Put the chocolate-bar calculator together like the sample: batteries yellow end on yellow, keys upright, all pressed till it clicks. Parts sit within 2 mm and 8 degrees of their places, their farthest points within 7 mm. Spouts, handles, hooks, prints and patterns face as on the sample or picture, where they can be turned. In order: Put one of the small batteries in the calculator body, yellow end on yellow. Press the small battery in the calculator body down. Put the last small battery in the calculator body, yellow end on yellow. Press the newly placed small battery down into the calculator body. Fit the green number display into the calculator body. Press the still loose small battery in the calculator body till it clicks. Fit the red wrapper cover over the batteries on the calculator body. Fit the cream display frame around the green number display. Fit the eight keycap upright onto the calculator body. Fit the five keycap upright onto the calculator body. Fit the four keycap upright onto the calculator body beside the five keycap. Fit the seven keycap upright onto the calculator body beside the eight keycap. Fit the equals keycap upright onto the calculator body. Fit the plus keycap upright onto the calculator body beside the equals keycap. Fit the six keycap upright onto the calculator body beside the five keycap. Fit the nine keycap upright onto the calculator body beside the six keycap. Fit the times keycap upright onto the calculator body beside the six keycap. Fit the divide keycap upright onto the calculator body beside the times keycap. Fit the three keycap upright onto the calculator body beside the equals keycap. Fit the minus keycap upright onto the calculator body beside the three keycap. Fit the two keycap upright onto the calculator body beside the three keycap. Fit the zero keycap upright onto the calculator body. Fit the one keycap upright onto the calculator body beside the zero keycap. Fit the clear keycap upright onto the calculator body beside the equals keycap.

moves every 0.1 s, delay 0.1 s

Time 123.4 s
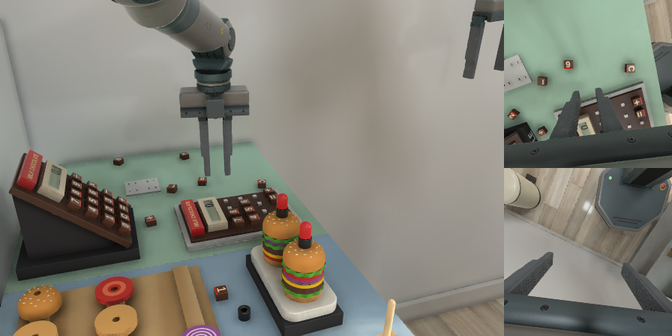C525 R642569531500600500420500440128e575451529 L481603460500600500599500510028e472499384

L481521528501510501500
L490523516501507501500
L496521507
L499514502
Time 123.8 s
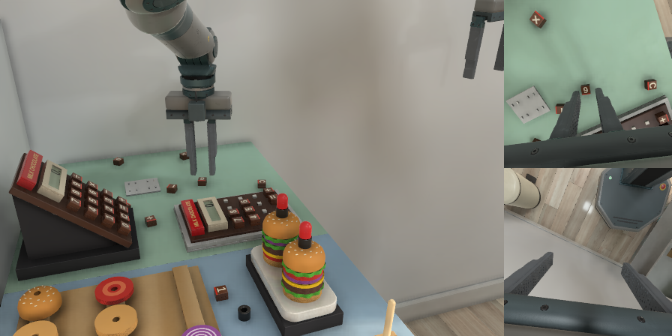C525 R642569531500600500420500440128e575451529 L473610471500600500600500498028e473503395

hold
hold
hold
hold
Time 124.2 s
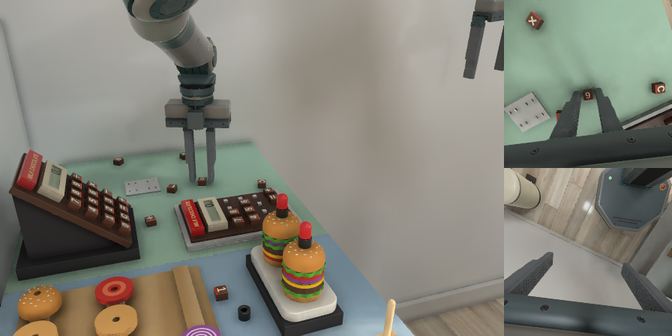C525 R642569530500600500420500440128e575451529 L473613472500600501600500496028e474505397

L501499499500500500471
hold
L501499499
hold
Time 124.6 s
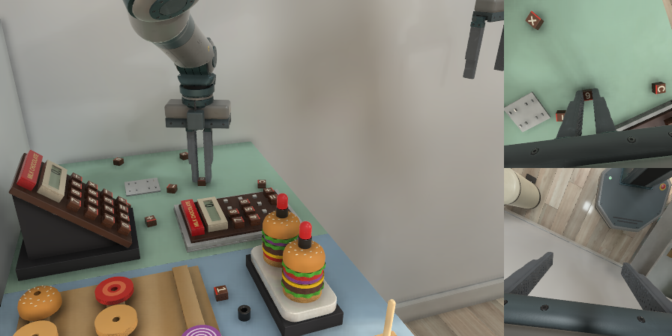C525 R642569531500600500420500440128e575451529 L472614472500600501600500496016e474505397

L502498500
L502490500
L502482499500497500500
L504476494500486500500
L507475487500473500500
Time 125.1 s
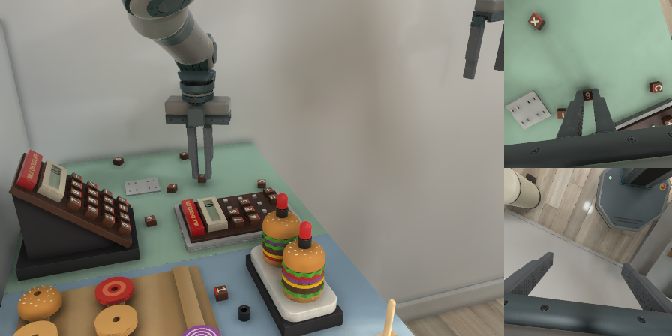C525 R642569531500600500420500440128e575451529 L473611471500600501600500498016e473504396

L512479479499460500500
L515483471499451500500
L518488466499447500500
L518490464500445500500
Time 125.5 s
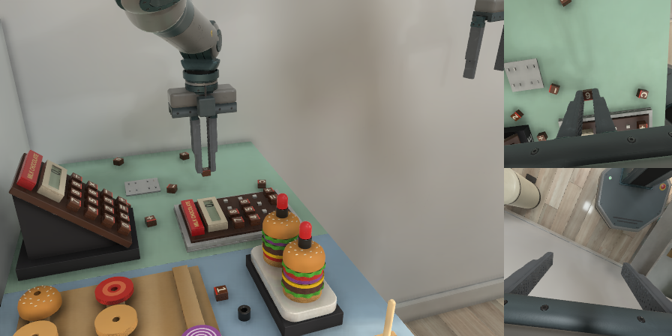C525 R642569530500600500420500440128e575451529 L476604465500600500592500539016e473501389

L518493463500444500500e503495467
L519494463500444500500e503495468
L519496463500444500500e504495469
L520497462500444500500e505495469
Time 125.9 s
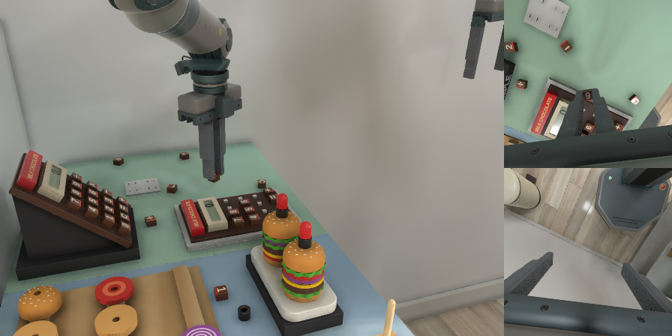C525 R642569530500600500420500440128e575451529 L482602454500600500554500584016e474500378

L519499462500444500500
L519501463500445500500
L516504469500452500500
L513506477500461500500
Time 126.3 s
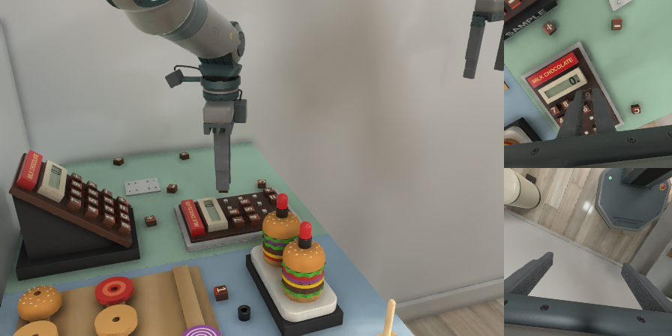C525 R642569530500600500420500440128e575451529 L488603442500600500496500600016e476498368

L508505486499474500500
L505503493
hold
hold
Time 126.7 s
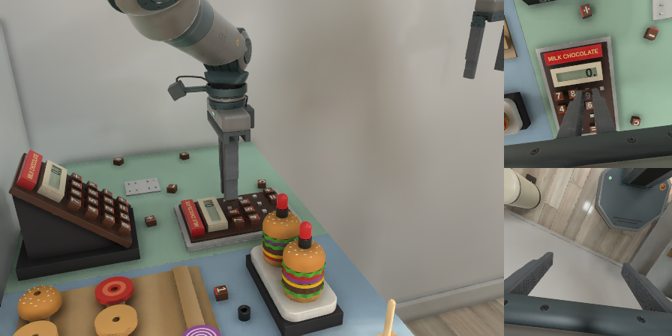C525 R642569530500600500420500440128e575451529 L490604438500600499469501595016e478498363

hold
hold
L501506499501500500500
L501512499
L501517499502500500500
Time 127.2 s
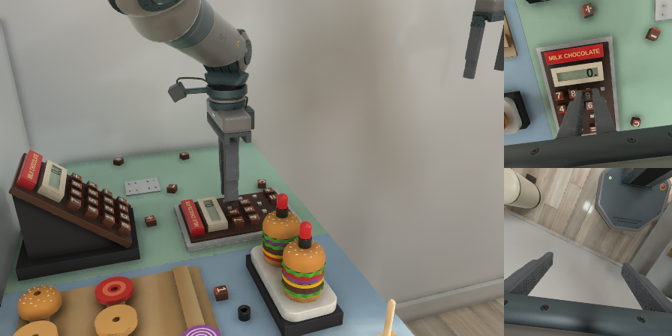C525 R642569530500600500420500440128e575451529 L490605437500600499468501595016e478499363

L501519500
L500519500
L501519499
L501509500
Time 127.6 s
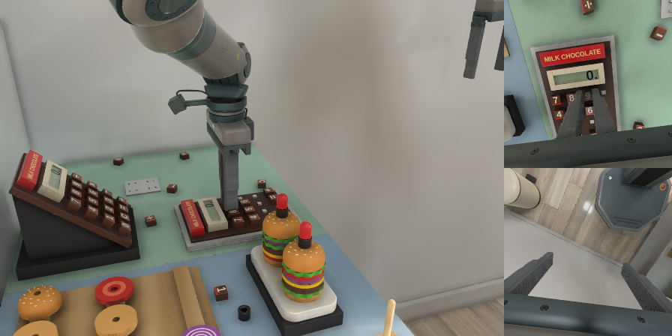C525 R643569530500600500420500440128e575451529 L490610437500600501468499595016e479501363

L501501500
L501499500
hold
hold
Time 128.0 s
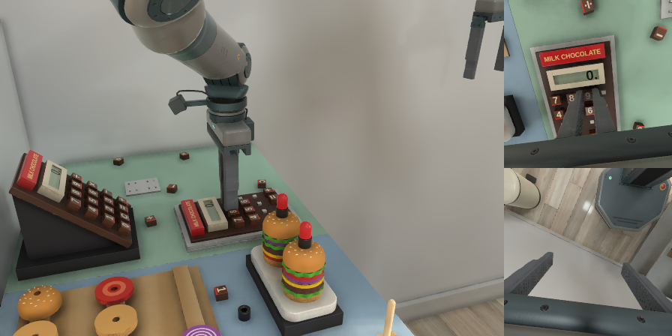C525 R642569531500600500420500440128e575451528 L490610438500600501468499595016e479501363

hold
hold
hold
L501499500500500500510
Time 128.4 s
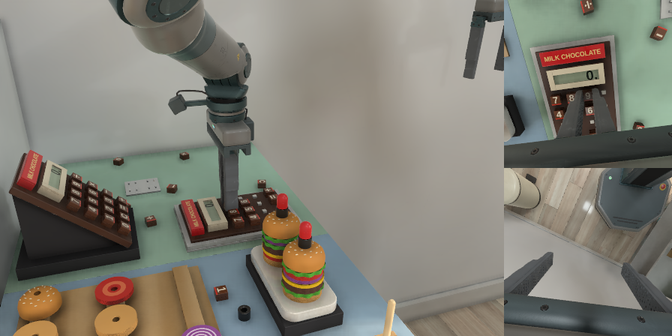C525 R642569531500600500420500440128e575451529 L490610438500600501468499595016e479501363

L501499500500500500504
hold
hold
L502497499
L502489499
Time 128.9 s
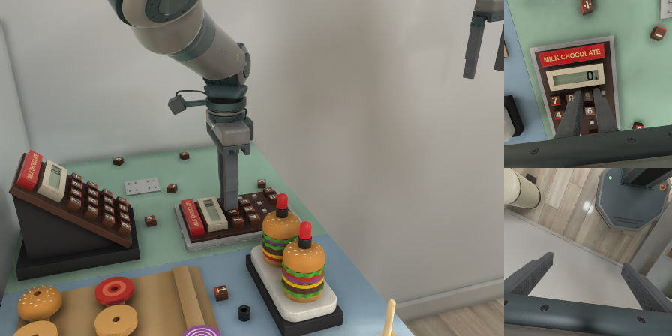C525 R642569531500600500420500440128e575451529 L490610438500600501468499595020e479501363

L500480502499502501500
L494472514499509503500e493492510
L487471529498517507500e491498523
L479475546499525510500
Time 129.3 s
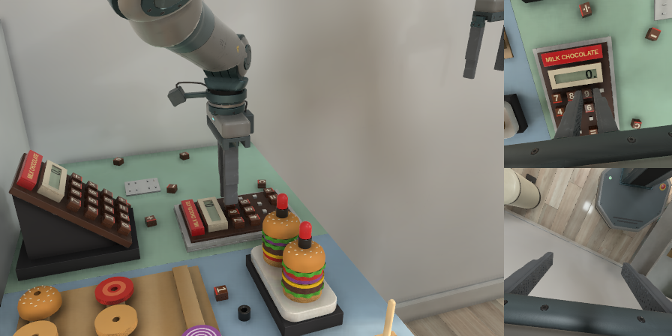C525 R642569530500600500420500440128e575451529 L489605438499600500470499595020e478499363

L473482559499530512500
L469488568500533513500
L467492571500535513500
L467495572502535513500e497511552
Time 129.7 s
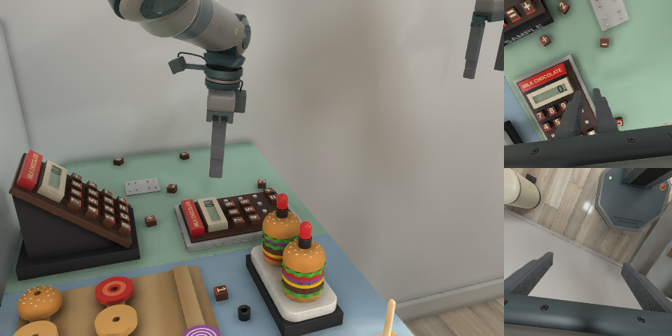C525 R642569531500600500420500440128e575451529 L481599455488599501499499600020e476502375

L468497573503535513500e498508550
L468498574505535513500e499506546
L469500575506535513500e501506543
L470503575508535512500e502505540
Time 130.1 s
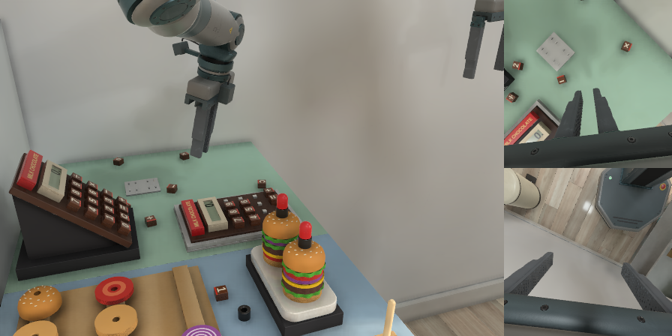C525 R642569531500600500420500440128e575451528 L470599477477597510537500593020e474505391

L471507573508534511500
L476513561508530510500
L482517547507525508500
L491514528506516505500
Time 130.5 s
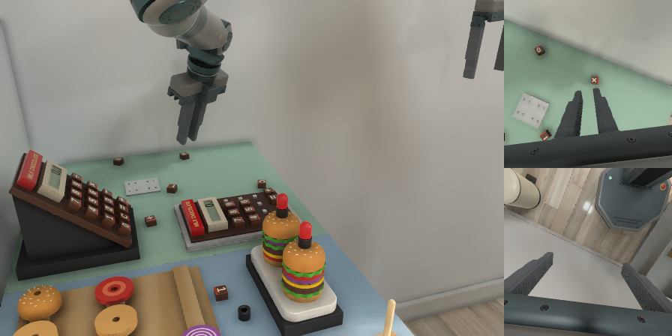C525 R642569531500600500420500440128e575451528 L460601500472592526568500574020e475507403

L496508514
hold
hold
hold
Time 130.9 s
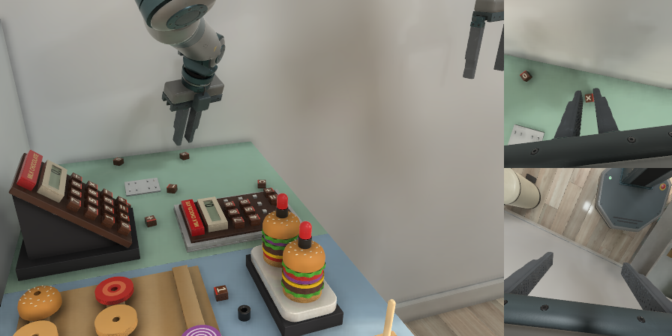C525 R642569531500600500420500440128e575451528 L457605507472590534577500563020e476509406

hold
L502504500500500500508
L502509500
L502513500499501500500
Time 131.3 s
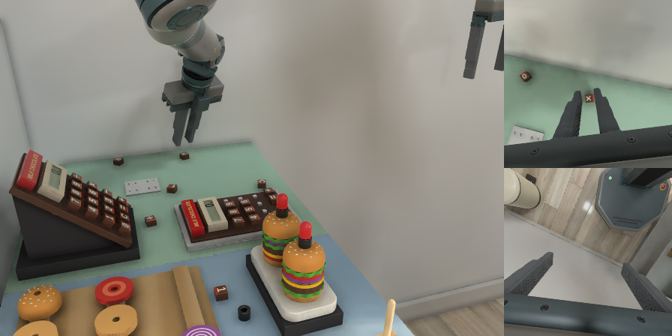C525 R642569531500600500420500440128e575451528 L457605507472590534577500563028e476509406

L502516500
L502518499
L502520499
L501515499
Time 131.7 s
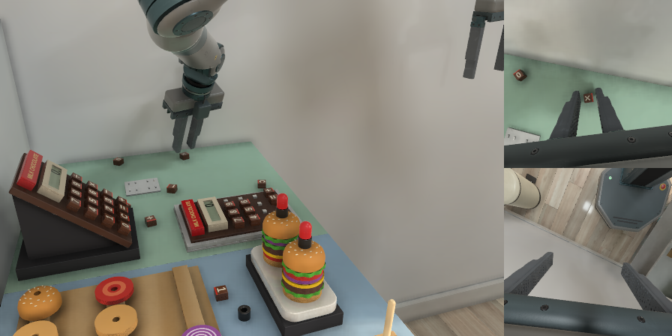C525 R642569531500600500420500440128e575451528 L457610507473590534578500563028e478511408

hold
hold
hold
hold
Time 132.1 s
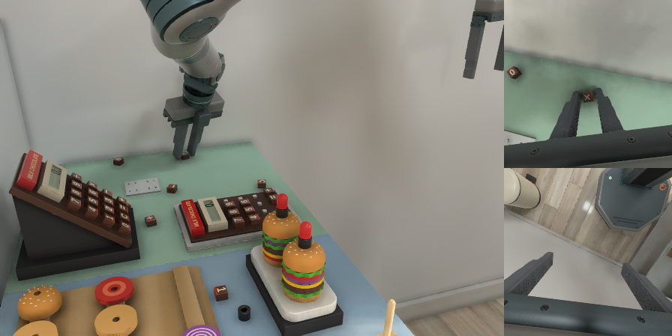C525 R642569531500600500420500440128e575451528 L457614507473590534578500563028e479513409

L501499500500500500471
hold
hold
hold
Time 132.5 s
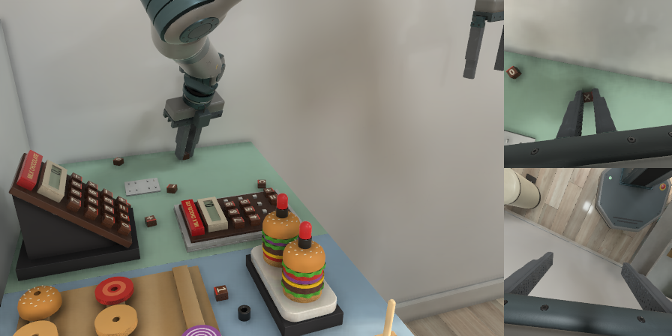C525 R642569530500600500420500440128e575451528 L457614507473590534578500563017e479514409

L501497499
L501490499
L503481498
L509472489500502500500e489484486
L516468476500505500500e486480473
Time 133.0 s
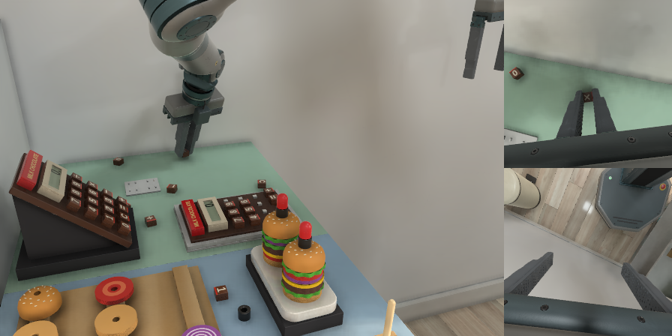C525 R642569531500600500420500440128e575451528 L457611507473590534578500563017e478513408

L524470460500507500500e486478459
L532476448500509500500e489480449
L537483441500510500500e492481445
L539488438500510500500e496483445
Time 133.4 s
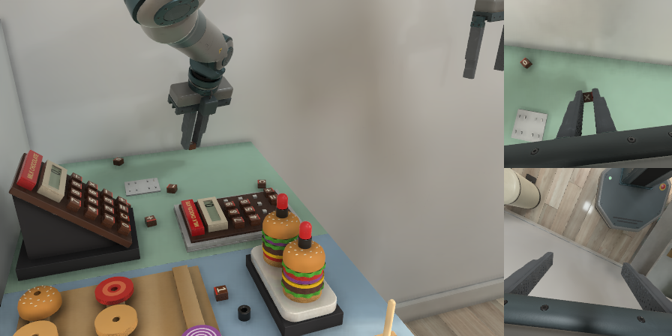C525 R642569530500600500420500440128e575451528 L464603495475590536582500557017e475506396

L540492437500510500500e498482447
L540495437500510500500
L540497437500510499500
L540499436500510499500
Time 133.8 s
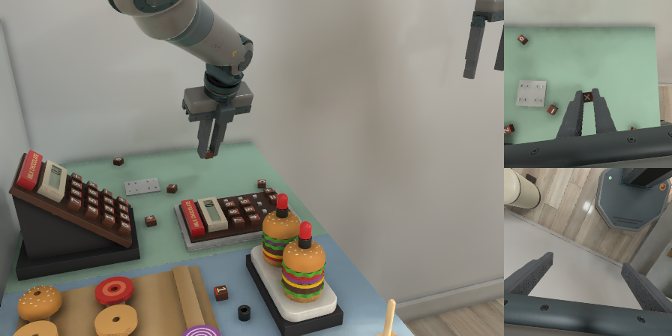C525 R642569530500600500420500440128e575451529 L477600476479590539588501547017e474501378

L540501436500510499500
L539504439500510500500
L532508451500509500500e513496462
L524512464499507500500e518508467
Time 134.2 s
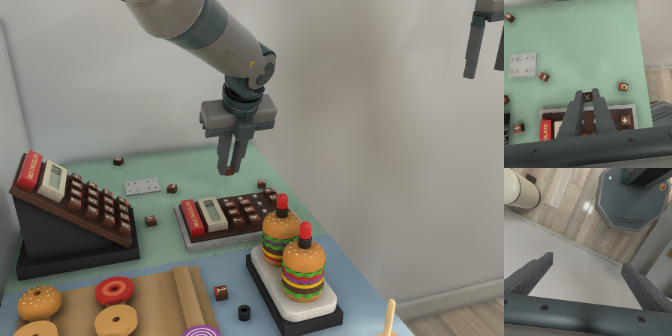C525 R642569530500600500420500440128e575451529 L489601456483590541593500538017e476495363

L516513475499505500500e520515471
L509509485e516513480
L505505492
L502501497
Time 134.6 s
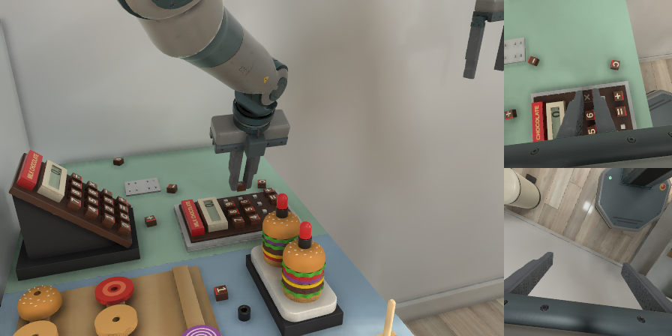C525 R642569530500600500420500440128e575451529 L494605449486590541595500532017e482498353

hold
hold
hold
L501505498
L501511498501501500500e506510497
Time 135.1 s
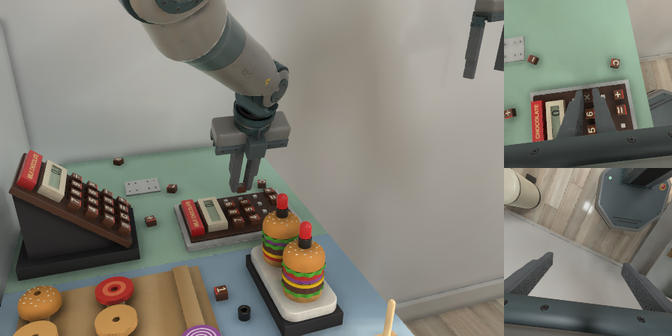C525 R642569531500600500420500440128e575451529 L494605448486590541595500532017e483499352

L501517498e510516496
L501518499e512519496
L501519499e513520497
L501517499e512518498
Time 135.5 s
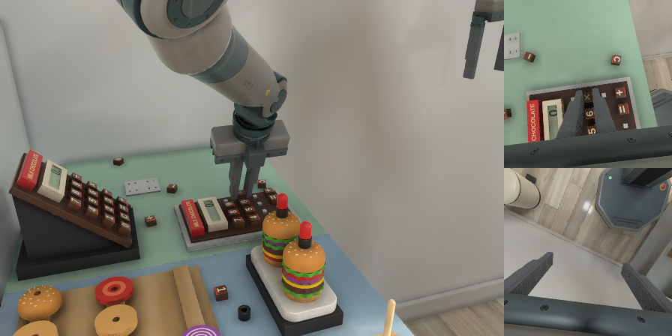C525 R642569530500600500420500440128e575451529 L494610448486590542595500532017e486502351

L501509498
L501502498
L501500498
hold
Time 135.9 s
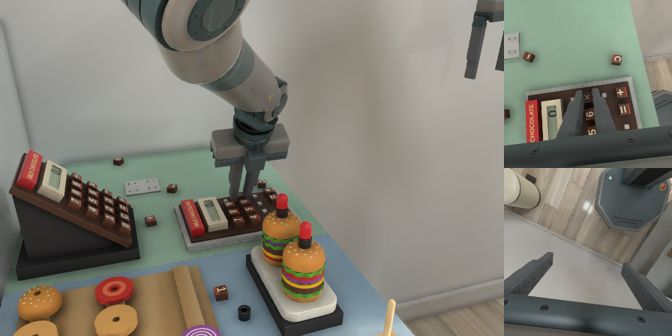C525 R643569530500600500420500441128e575451528 L494610448486589542595500531017e488504350

hold
hold
hold
hold
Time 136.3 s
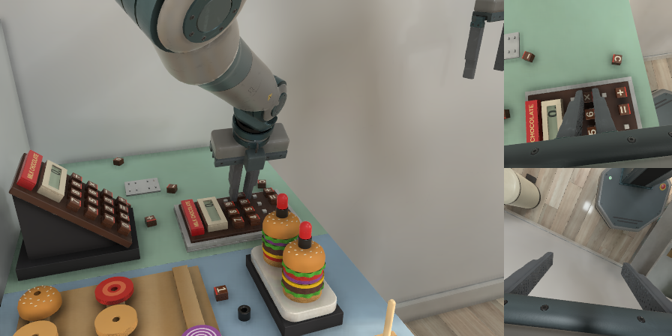C525 R642569531500600500420500440128e575451528 L494610448486590542595500531017e488504349

L502500499499500500512
hold
hold
hold
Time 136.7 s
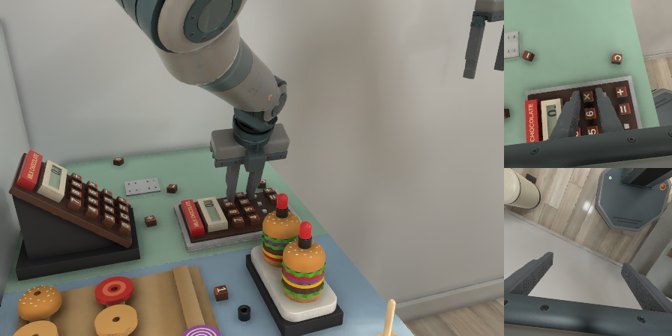C525 R642569530500600500420500440128e575451529 L494610448486590541595500531029e488504350

L501497500
L501489500
L499480499500499500500
L487475495496498499500
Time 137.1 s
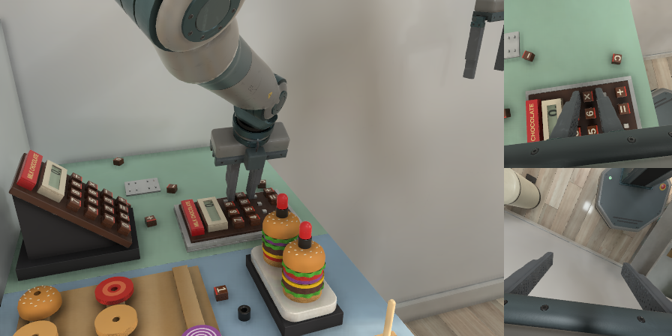C525 R642569530500600500420500440128e575451529 L494609448486590541595500531029e487504350

L473477489491496497500
L457483483487495495500
L447490478484494494500
L441495476483493494500
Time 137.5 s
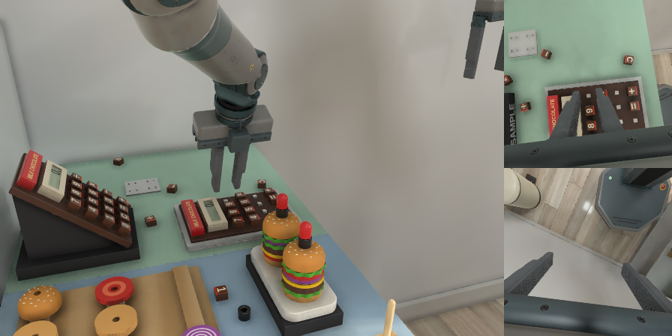C525 R642569530500600500420500440128e575451529 L485603444488594532594500535029e483497350

L439497475483493493500
L439500475483493493500
L440503476483493493500
L450508479485494493500
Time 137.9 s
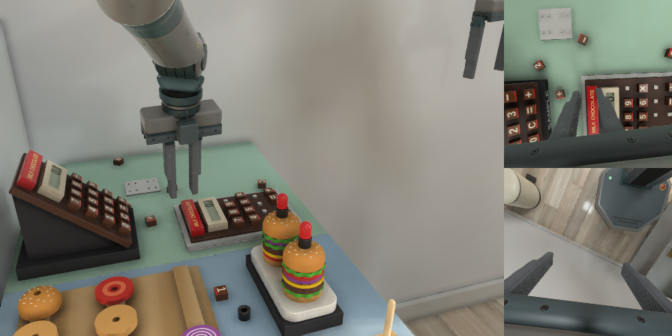C525 R642569530500600500420500440128e575451529 L466603436493599514591500542029e479492353

L462511484488495494500
L477509490492497496500
hold
hold
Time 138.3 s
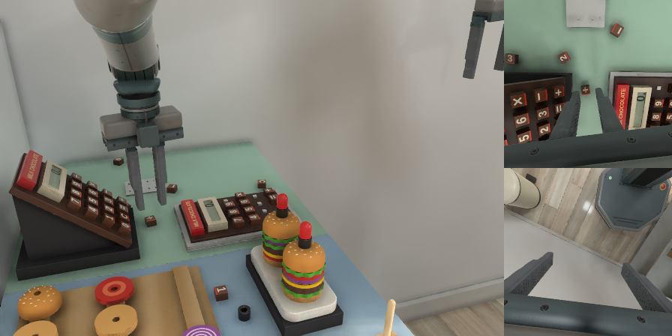C525 R642569531500600500420500440128e575451529 L454606431500600501588499547029e477495360

hold
hold
hold
L501502499500500501494
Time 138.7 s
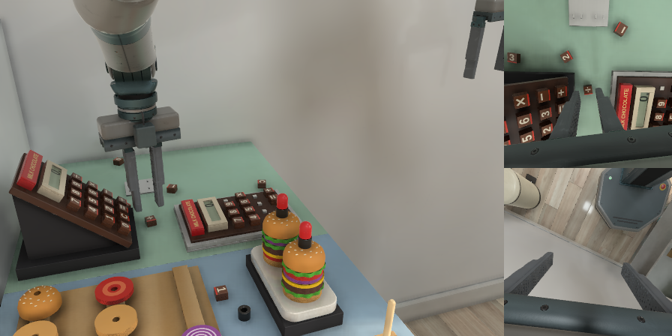C525 R642569530500600500420500441128e575451529 L453606430500600500588500547029e477495361

L501506499
L502508499
L502509500e500505506
L501509500
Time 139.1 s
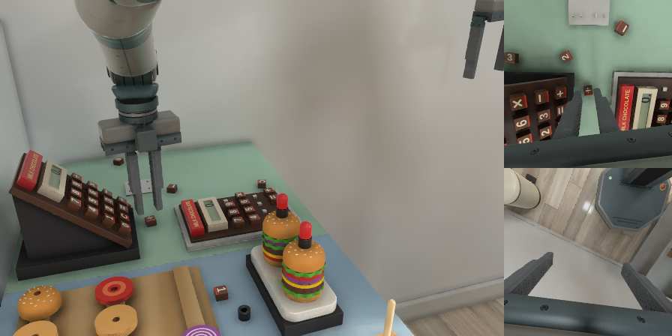C525 R642569530500600500420500440128e575451529 L453608430500600500588500547023e478496361

L500509500
L501511499
L501511500500501500500
L502509500
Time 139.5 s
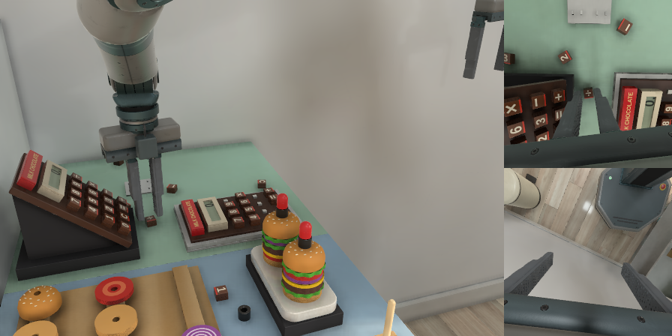C525 R642569531500600500420500440128e575451529 L453612430500600500588500547023e478498362

hold
hold
hold
hold
L501498499500500501477
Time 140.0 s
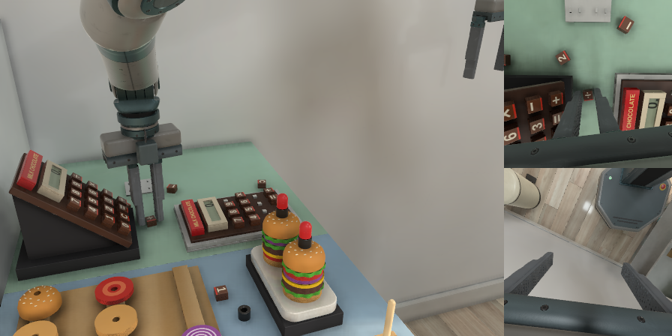C525 R642569531500600500420500440128e575451529 L453614430500600500589500546023e478499363

hold
hold
L501499500
L501494500
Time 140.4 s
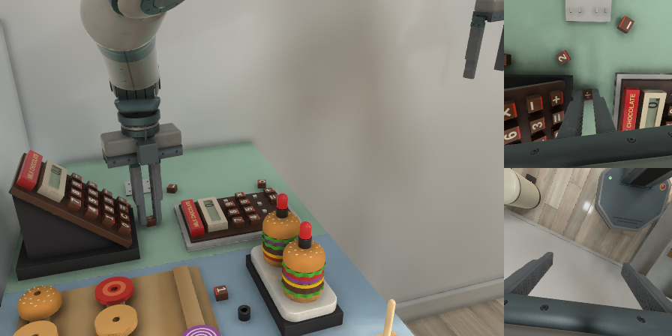C525 R642569530500600500420500440128e575451529 L453614430499600500589501546016e478499363

L501486500
L507477502500492500500
L517472506500478500500
L530472511500463499500
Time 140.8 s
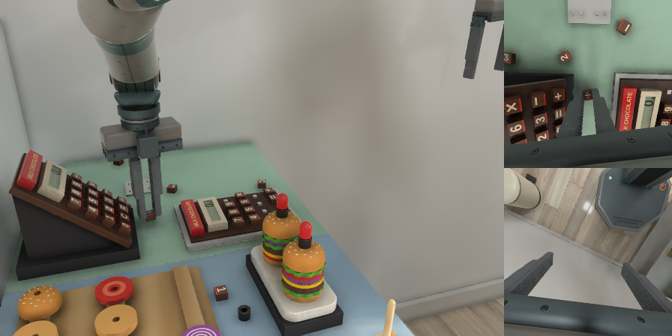C525 R642569531500600500420500440128e575451529 L454610431499600500587501549016e478497362

L540476515500453500500
L548481518500447500500
L554486520500443500500
L557490521500441500500
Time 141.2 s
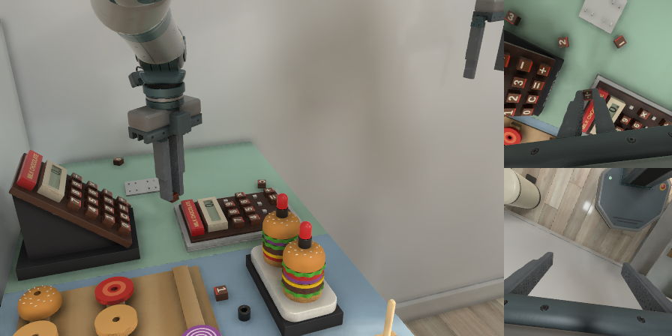C525 R642569530500600500420500440128e575451529 L465603435499600500553501585016e478496360

L558495521500440500500
L553501520501444500500
L542509515501451500500e512529511
L528513510501463500500
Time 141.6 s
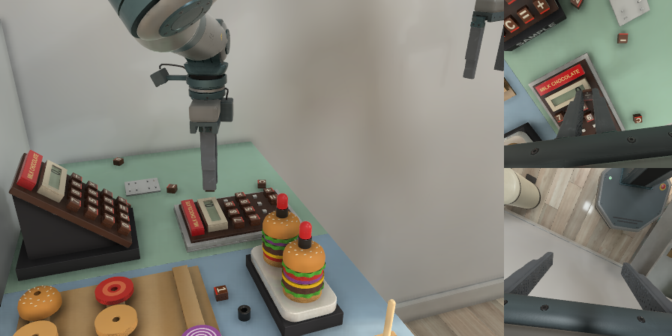C525 R642569531500600500420500440128e575451529 L482602442499600500493500600016e481504362

L516510505
L508506502500489500500
hold
hold
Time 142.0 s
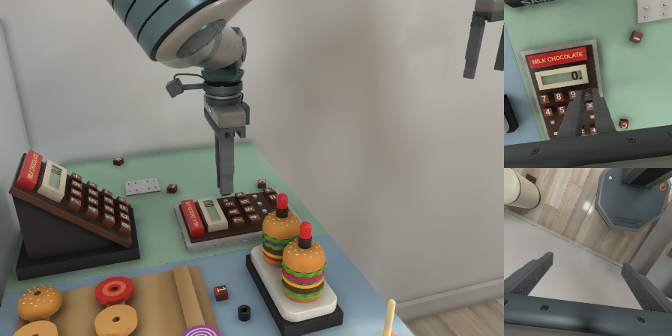C525 R642569530500600500420500440128e575451529 L487605444499600500469500595016e484510364

hold
hold
L501504500
L501510500500501499500
L501516500
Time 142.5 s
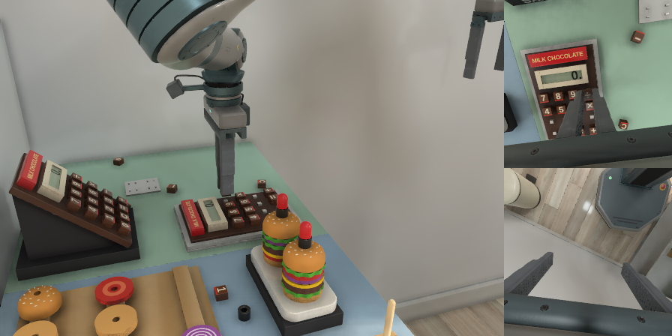C525 R642569530500600500420500440128e575451529 L488606445499600500468500595016e484510364

L501518500
L501519500
L501517500
L501508500
